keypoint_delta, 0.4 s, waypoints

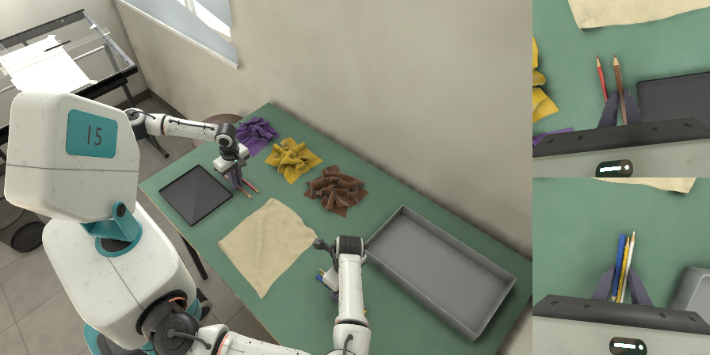R 145 1009 404, 0 100 0, 73 0 68, 33. L -188 1009 834, 0 100 0, -73 0 -68, 15. Base. Camera 1025, -6 76 65, 100 7 0

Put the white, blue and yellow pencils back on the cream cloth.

R500500500504500503495500495 L500500500503500503497500497 B500500500
